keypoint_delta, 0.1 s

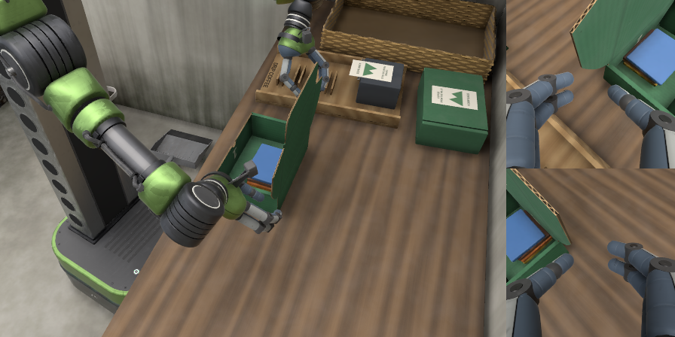R 19 720 549, 64 70 31, 45 -2 -89, 39, tips 0 -29 145, 12 28 147, -12 28 146. L 136 728 925, 29 72 -63, -94 10 -32, 39, tips 0 29 145, 12 -28 147, -12 -27 146. Base. Camera 1687, 0 74 67, 100 0 0

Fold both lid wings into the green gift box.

R500500500499501504503501496i500500500m500500500 L522495504501488490492498491t500500500i500500500m500501500 B500500500
